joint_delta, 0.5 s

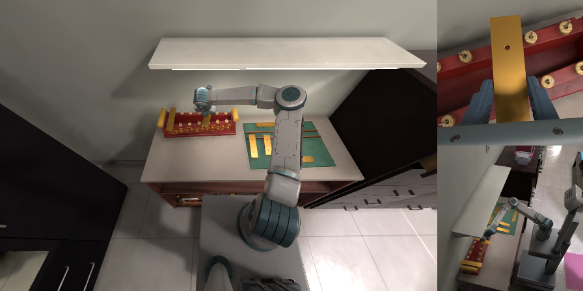R joints 21 72 79 100 75 -74 95, 646 216 169, 50 -5 -86, -18 -98 -5, 39. Torso joints 534. Base. Camera -4 151 774, 57 0 -82, 1 -100 0

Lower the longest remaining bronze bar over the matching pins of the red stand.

R334526485337514508371492 T502 B500500500
